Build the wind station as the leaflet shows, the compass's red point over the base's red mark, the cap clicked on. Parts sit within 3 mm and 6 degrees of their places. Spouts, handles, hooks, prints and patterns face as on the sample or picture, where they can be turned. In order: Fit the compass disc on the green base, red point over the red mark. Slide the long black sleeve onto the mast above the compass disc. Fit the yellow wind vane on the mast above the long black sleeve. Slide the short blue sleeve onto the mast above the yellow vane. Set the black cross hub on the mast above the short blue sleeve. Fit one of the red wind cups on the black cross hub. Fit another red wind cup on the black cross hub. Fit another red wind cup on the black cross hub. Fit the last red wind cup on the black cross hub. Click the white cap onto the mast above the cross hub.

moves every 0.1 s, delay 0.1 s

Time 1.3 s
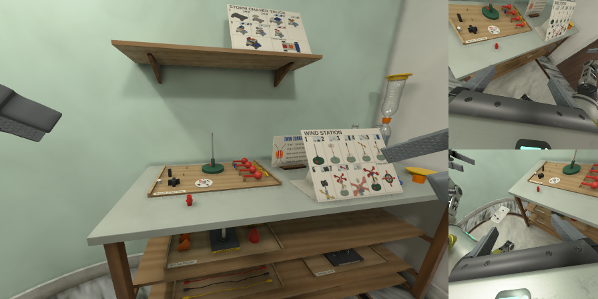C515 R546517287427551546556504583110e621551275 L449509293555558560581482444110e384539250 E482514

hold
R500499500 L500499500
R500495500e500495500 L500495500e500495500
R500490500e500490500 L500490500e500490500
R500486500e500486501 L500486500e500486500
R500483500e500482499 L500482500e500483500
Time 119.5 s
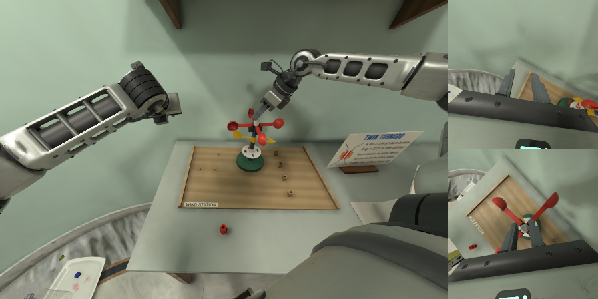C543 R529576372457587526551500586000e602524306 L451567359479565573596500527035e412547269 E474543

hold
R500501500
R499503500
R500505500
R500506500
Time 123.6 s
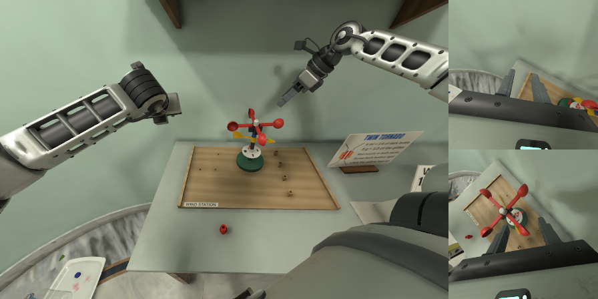C543 R551563376455585527551500586060e608528299 L451567359479565573596500527035e412547269 E474543

done
